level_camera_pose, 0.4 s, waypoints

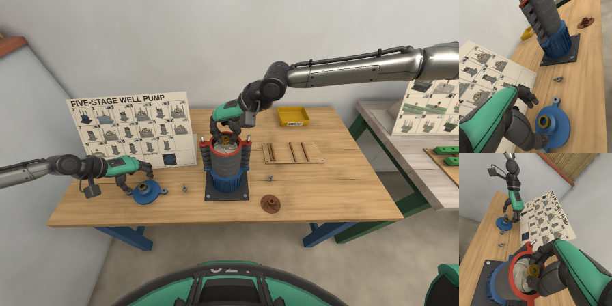R -11 371 350, 0 100 0, -91 0 40, 18, tips 15 30 124, 25 62 125, 5 64 125, -10 43 56, -22 42 51. L -317 538 300, 0 100 -1, -70 0 -71, 61, tips 15 -9 124, 24 -85 125, 6 -85 125, -10 -40 66, -21 -39 60. Base. Head 0 49. Camera 622, 0 78 63, 100 0 0
R497593337500600500409500540018t500500500i500500500m500500500r500500500l500500500 L421635325500600499430500429061t500500500i500500500m500500500r500500500l500500500 B500500500 E500500

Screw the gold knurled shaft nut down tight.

R497593337500600501447500585003t501520494i497490496m500488495 Ll501500500
